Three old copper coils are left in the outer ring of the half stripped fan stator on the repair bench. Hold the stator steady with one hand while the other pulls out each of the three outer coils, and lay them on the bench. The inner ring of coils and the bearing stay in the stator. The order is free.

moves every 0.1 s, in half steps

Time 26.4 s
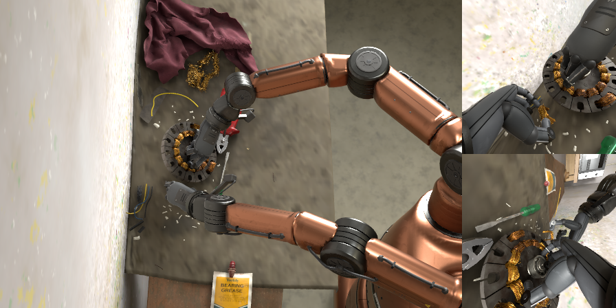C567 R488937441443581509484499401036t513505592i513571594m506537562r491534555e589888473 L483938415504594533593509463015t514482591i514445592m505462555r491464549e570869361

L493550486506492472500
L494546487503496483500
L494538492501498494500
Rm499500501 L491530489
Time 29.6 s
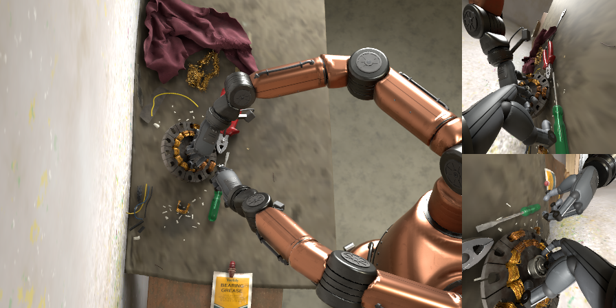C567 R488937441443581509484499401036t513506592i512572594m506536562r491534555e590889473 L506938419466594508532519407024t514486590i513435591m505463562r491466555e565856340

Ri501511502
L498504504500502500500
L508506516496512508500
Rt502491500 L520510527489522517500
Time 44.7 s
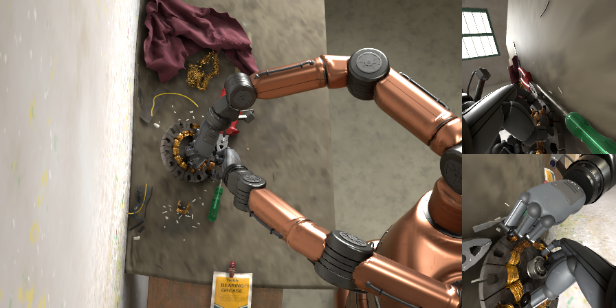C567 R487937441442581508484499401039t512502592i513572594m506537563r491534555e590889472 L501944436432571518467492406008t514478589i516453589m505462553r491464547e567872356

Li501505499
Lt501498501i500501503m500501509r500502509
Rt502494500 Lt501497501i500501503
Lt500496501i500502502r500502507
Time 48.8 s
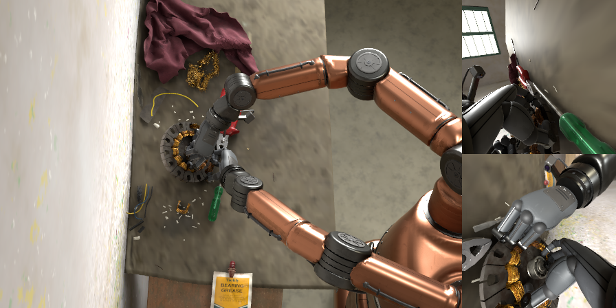C567 R487937441442581509484499401039t512502592i512572593m506537562r491534555e590889472 L500946437432571519467493406018t514486590i515447591m505464562r491466555e567876357

Lt501488498i502510496m500500498r500499498
Ri501507501 Lt500490498i501508496m500500497r500500497
R491528504i501507502 Lt501490497i502510495
Li502512495m500500497r500500498
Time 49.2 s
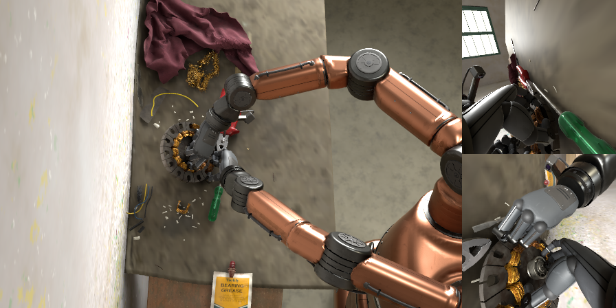C567 R487937440442581509484499401039t511502592i513571593m506537562r491534555e589889472 L500946437431570518468493406016t514483591i515445592m506464560r491466553e567876356

Lt500490496i502513494r500499498
Ri501507502
Lt501489495i503514493m500500498r500499498
Rt504495500
R491530508i501508501 Lt500488495i503515493m500499498
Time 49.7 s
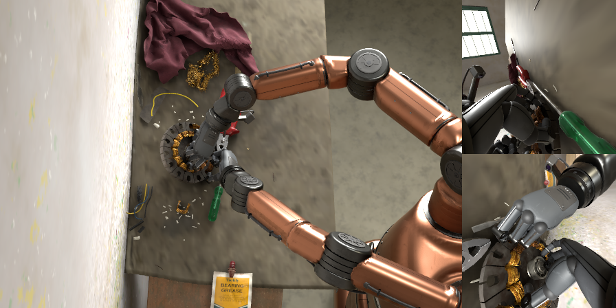C567 R487937440442581509484499401039t511502592i513571594m506537562r491534555e589889472 L499946437431570518468493406016t515483592i516445592m506464556r491465550e567876356

hold
Rt503495500 Lt499486494i502516491r500500499
Rt504494500
Lt500485493i503518490m500500499
hold
Rt503494500
Lt501483492i504519489m500500499r500499499
Rt505494500
Rt503494500
Rt504494500 Lt501481491i504520488m500500499r500500499
Rt505494500
Rt503494500 Li504521487
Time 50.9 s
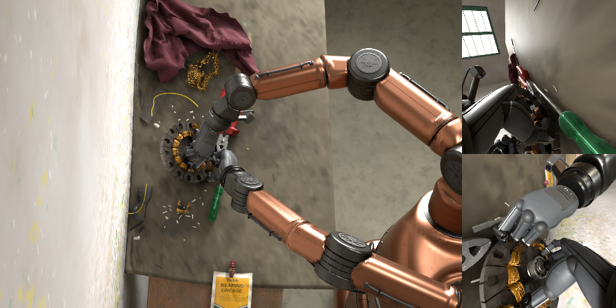C567 R487937441442581509484499401039t511502592i513572594m506537562r491534555e589889472 L500946437431570518468493406016t514482592i515445592m506463553r491464547e567876356

Rt504494500
Rt505494500
Rt503494500 L495508503
Rt504494500
Rt505494500 L495506503
Rt504494500 L497504502
hold
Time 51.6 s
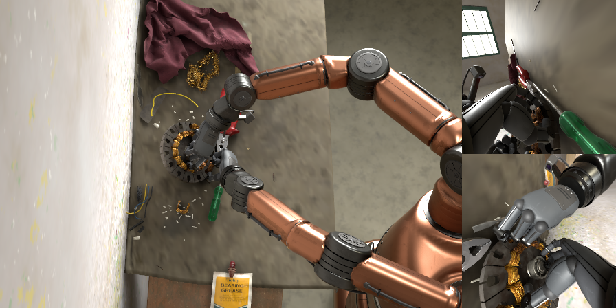C567 R487937441442581509484499401039t511502592i513571594m506537562r491534555e589889472 L500946437431570518468492406016t514482592i515445592m506463553r491464547e567875356

Rt505494500
Rt504494500
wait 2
Rt505494500 Lt500489496i502512494
Rt504494500 Lt500501500i500501500
Rt503494500 Lt500502500i500498500
Lt500505500i500495500
Lt499505499i499492499m500500502r500501502
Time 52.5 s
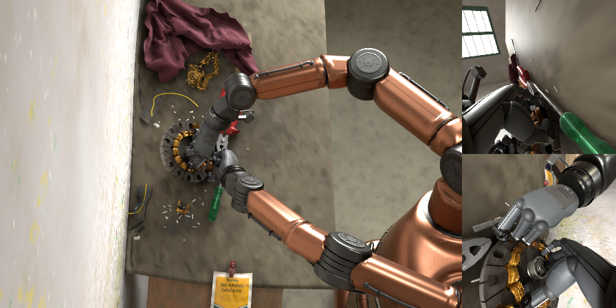C567 R487937441442581508484499401039t511502592i513572594m506537562r491534555e589889472 L500946437431570518467493406017t514483592i515444593m506463553r491464547e567875356

Li499494499m500500505r500501504
Rt505494500 Lt499502498i499497499r500502505
Rt503494500i500507501 Lt500497499m500500505r500501505
L494504502497500495500m500500504r500501504
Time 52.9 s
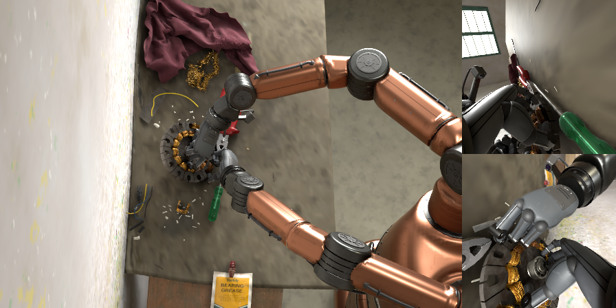C567 R487937441442581508484499401039t511502592i513572594m506537562r491534555e590889472 L500946437431570518468493406024t513487591i514437591m506463558r491466552e567875356

L495504503491502487500m500501504r500500503
L494504506492502484500t500498500i500501500
hold
Rt505494500i501507501 L494506502
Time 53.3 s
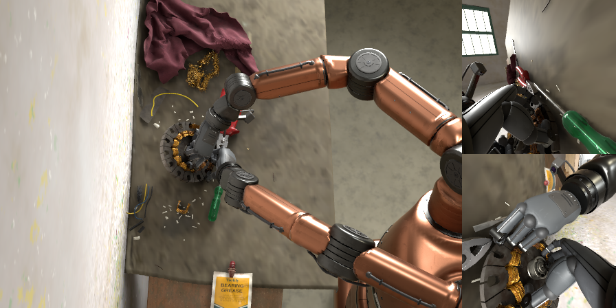C567 R487937441442581508484499401039t511502592i512571594m506537562r491534555e589889472 L500946437437576516466491406020t513484591i514438591m506464562r491466555e569877361

Rt504494500
Rt505494500 Lt500501500i500505500
Rt504494500
Rt505494500i502507501 L496506501i500505500
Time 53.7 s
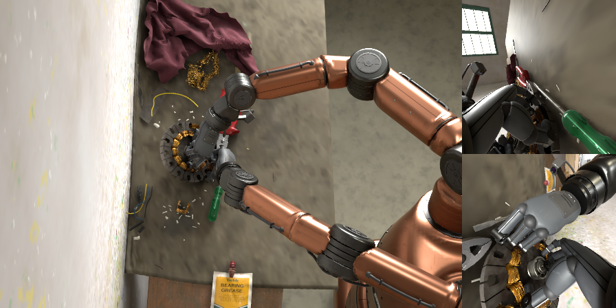C567 R487937441442581508484499401039t511502592i512571593m506537562r491534555e589889472 L499946437437576516466492406019t513484591i514441591m506464562r491466555e569877361

Rt504494500 Li500505500
Ri502507502 Li500505500
Rt505494501 Li501505500
Rt503494500 Lt501496499i501503499
Lt501495499i501503498m500500499r500500499
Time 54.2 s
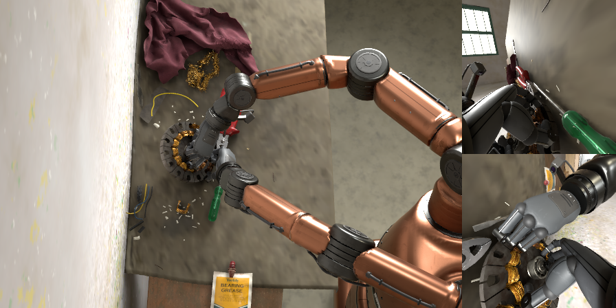C567 R487937441442581508484499401039t511503592i513572594m506537562r491534555e589889472 L500946437437576516466492406016t513484591i515446592m506464562r491466555e569877361

Lt501495499i501504498m500500498r500500498
Rt505494500 Lt500496499i500506498
Rt503494500 Lt500496499i501507498m500500498r500500498
Rt505494500 Lt500495498m500500498
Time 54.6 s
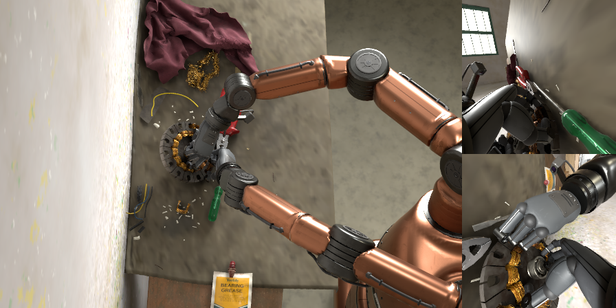C567 R487937441442581509484499401039t511503592i513571594m506537562r491534555e589889472 L499946437437576516466492406014t514482591i514445592m506464560r491466553e569877361

Rt504494500 Li501508497
Rt505494500
Rt504494500 Lt500494497i501510496m500500499r500499499
Rt505494500
Rt504494500 Lt500492496i502511495m500499499r500499499
Rt505494500
Rt504494500 Lt500491496i502512495m500500499r500500499
Rt505494500
Rt504494501i502508501 Lt501490495i503513494m500500499r500500499
Rt505494501
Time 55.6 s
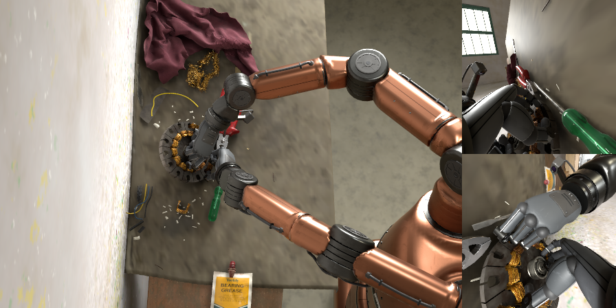C567 R487937441442581509484499401039t510503592i513571594m506537562r491534555e589889472 L499946437437576516466492406014t514481592i515445592m506463557r491465551e569877361

Rt504494501 Lt501488494i503515493m500500499r500500499
Rt505494500
Rt504494500
Rt505494500 Lt500486493i501516491m500500499r500500499
Rt504494500i502507501
Rt505494500 Lt501485493i502517491m500499499
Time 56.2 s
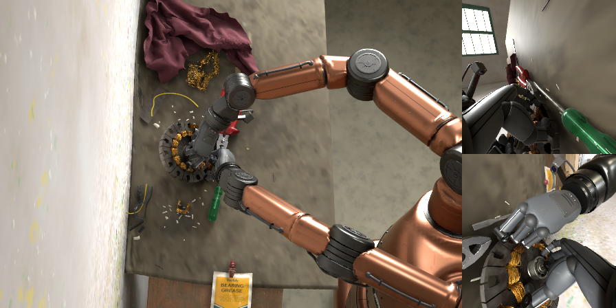C567 R487937441442581509484499401039t510503592i513572594m506537562r491534555e589889472 L499946437437576516466492406014t513481592i515445592m506463556r491465549e569877361

Rt504494500 Li504518490m500499499r500499499
Rt506494500 Lt502484492
Rt504494500 Lt502483492i504519489m500500499
Rt506494500
Rt504494500 Lt502482491i504520488m500500499r500500499
Rt506494500
Rt504494500i502507500 Lt502481490i504521487m500500499
Rt506494500 L499506503
Rt504494500 L499504503
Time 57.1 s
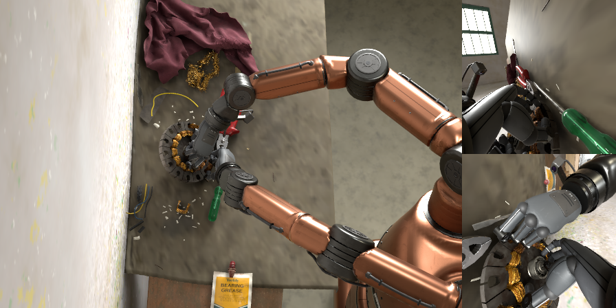C567 R487937441442581509484499401039t510503592i513572593m506537562r491534555e589889472 L499946437437576516466492406014t513481592i515445592m506462553r491464547e569877361

Rt506494500i502507501 L501502502
Rt504494500
Rt505494500 L501500502
Rt504494501m499500500 L502498503
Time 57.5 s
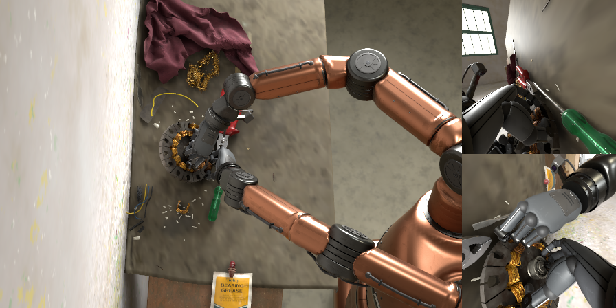C567 R487937441442581509484499401039t510503592i513572593m506537562r491534555e589889472 L499946437437576516466491406014t513480592i514444593m506462553r491464547e569876361

Rt505494501
Rt504494500i502507502 L504498502
Rt505494500 L504496502
R495530503t504494500
Rt505494500 L504496502
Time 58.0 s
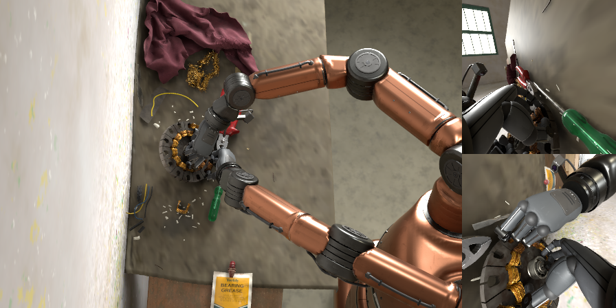C567 R487937441442581508484499401039t511503592i513571593m505537562r491534555e589889472 L500946437437576515466491406014t513480592i514444593m506462553r491464547e569876361

R495528503t504494500m501500500
Rt505494500 L504494502
Rt504494500
Rt505494500
Rt504494500i502507502 L506492501i505522485
Rt505494500
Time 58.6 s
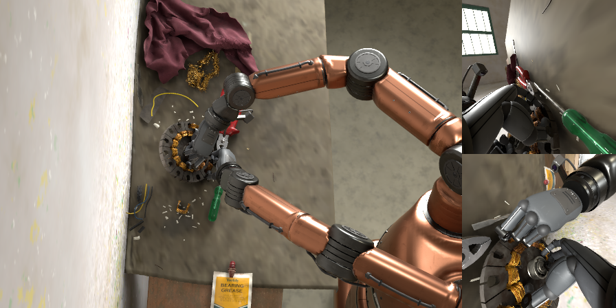C567 R487937441442581508484498401039t511503592i513571593m506537562r491534555e589889472 L500946437437576515466491406014t513480593i514445594m506462553r491464547e569875360

Rt504494500 Lt503481489
Rt505494500 L507492503
Rt504494500
Rt505494500i501507502
Rt504494500 L506492501
Rt505494500
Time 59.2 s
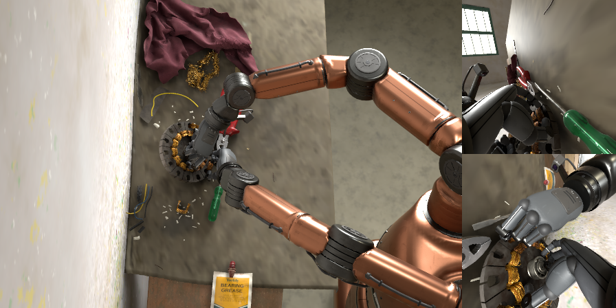C567 R487937441442581508484498401039t511503592i512571594m506537562r491534555e589889472 L500946437438576516466492406014t513480594i514446593m506462553r491464547e569875360

Rt504494500 L506492501
Rt505494500 L506490501
Rt504494500
Rt505494500i502508502
R495526503 L506490501
Rt503494500
Rt503494500
Ri502508502 L507488500
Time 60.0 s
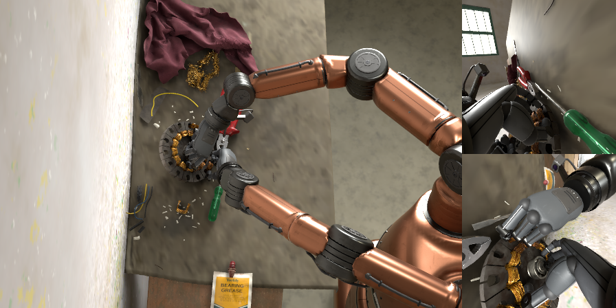C567 R487937441442581508484498401039t511503592i512571594m506537562r491534555e589889472 L500945437438577516466492406014t513481594i514446593m506462553r491464547e569874360

hold
Rt505494500
R495528503t504494500
Rt505494500 Lt502485492i502511495r500500499
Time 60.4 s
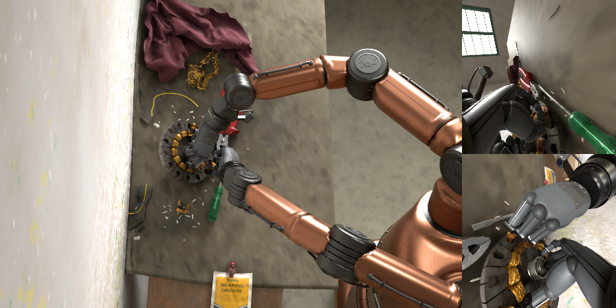C567 R487937441442581508484499401039t510503592i512572595m506537562r491534555e589889472 L501944437438576516466492406000t515469586i517459584m506463553r491464547e568872359

R496530505t504494500 Lt502488496i501508499
Rt505494500 Lt500505504i499496507m500501507r500502506
Rt504494500 Lt499503503i499498504m500501509r500502509
Rt506494501i503507501 Lt499499502
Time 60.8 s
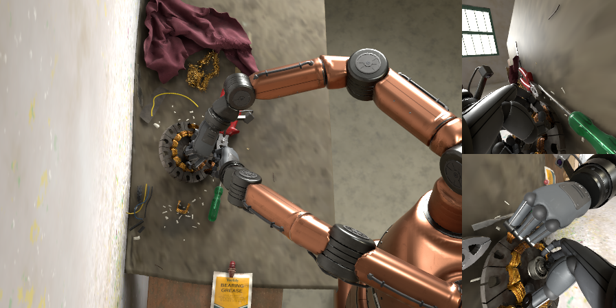C567 R487937441442581508484499401039t510503592i512572595m506537562r491534555e589889472 L501944437437576516466492406000t514470590i516457591m506464560r492466554e568872359

Rt504494501 Lt500496501
Rt506494500 Lt500495501
Rt504494500i503506500 Lt501495500
Rt505494500 Lt500499499i500501499
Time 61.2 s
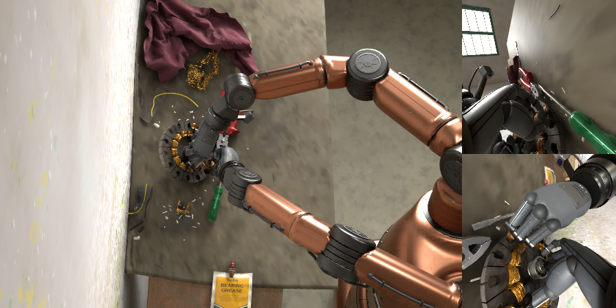C567 R487937441442581509484499401039t510503592i513572594m506537562r491534555e589889472 L501943437437576516466492406000t514466591i516456592m506464562r491466556e568872359

Rt504494500 Lt502492495i502509495m500500499r500500498
R495530503t505494501 Lt501496497i501506497m500500497
Rt504494500 Lt501499499i501503499r500500497
Rt505494500 Lm500500497
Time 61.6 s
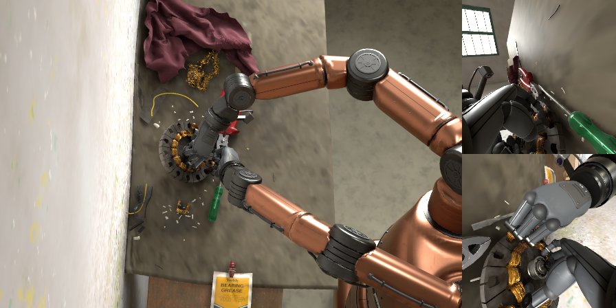C567 R487937441442581509483499401039t510503592i513572593m506537562r491534555e589889472 L501944437437576516466492406000t514466590i516458591m506464560r491466554e568872359

R496530505t504494500 Lm500500497r500500498
Rt505494500 L497504502i500502499r500500498
Rt504494500 Lr500499498
Rt505494500
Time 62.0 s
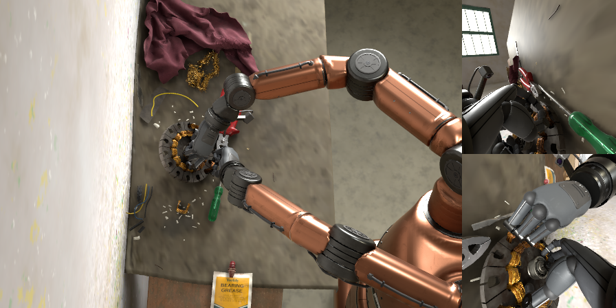C567 R487937441442581509483499401039t510503592i513572593m506537562r491534555e589889472 L501944437437576516466492406000t515467590i516458591m506464557r491465551e568872359

Rt504494500 Li500501499
Rt505494500 L498500501t500499500i500500499m500500501
Rt504494501i502506502 L502496499t500507501i499491501m500500502r500501502
Rt505494501 L503494501t499514501i498482501m499500504r500501504
Rt504494501 L500498500t499517501i497479500m499500504r500501504
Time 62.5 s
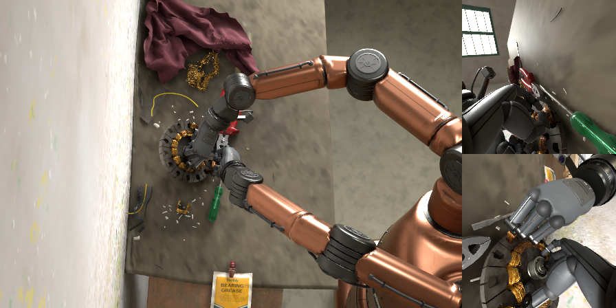C567 R487937441442581509484499401039t510503592i513571594m506537562r491534555e589889472 L502942436437576516466492406003t514473591i515450592m506464559r492466552e568870359

Rt505494500 L498502501i498486499m500500504r500500503
Rt504494500 Lt499508500
Rt505494500 Li500498500
Rt504494500
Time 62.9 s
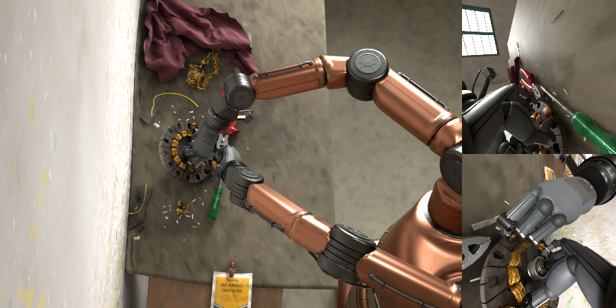C567 R487937441442581508484499401039t510503592i513572594m506537562r491534555e589889472 L502942436437576516466492406024t513486591i513436591m506464563r492466555e568869358

Rt505494500
Rt504494500 L495506503502500503500t500502500i500498500
Rt505494500 L492514506505498511500
Rt504494500 L489520505507498514500
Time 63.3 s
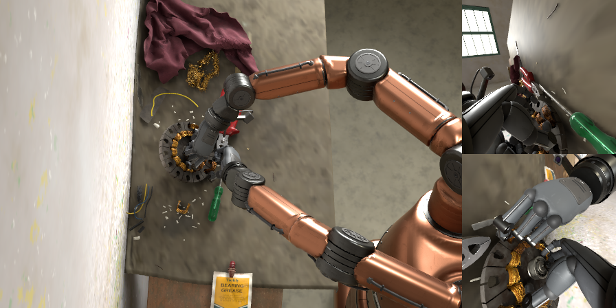C567 R487937441442581508484499401039t510503592i513572594m506537562r491534555e589889472 L502943437433572517467492406026t513488591i513434591m506464563r492466555e568870357

Rt505494500 L487520506
Rt504494500 L486518504
Rt505494500 L491514504
Rt504494500 L492510503
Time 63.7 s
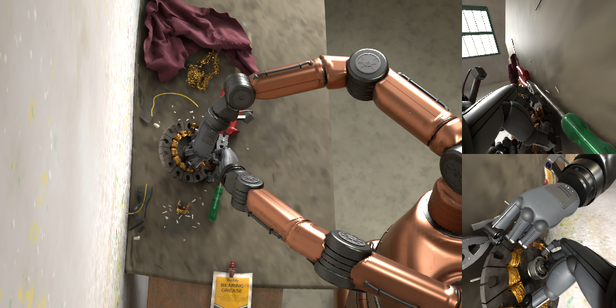C567 R487937441442581508484499401039t510503592i513571594m506537562r491534555e589889472 L500946437432571518468493406027t513488591i513434591m506464563r492466555e567875357

Rt505494500i502506501
Rt504494500
Rt505494500
Rt504494500 Lt500495499i500505500
Rt506494500
Rt504494500 Li500505500
